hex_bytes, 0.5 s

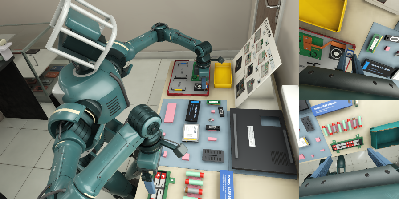R -74 612 390, -1 100 0, -21 0 -98, 110. L 158 805 985, 0 100 0, -13 0 -99, 18. Base. Camera 866, -10 66 75, 99 15 0

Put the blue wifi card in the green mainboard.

8008008008008008000006D72758047EF80888DE1F800800800
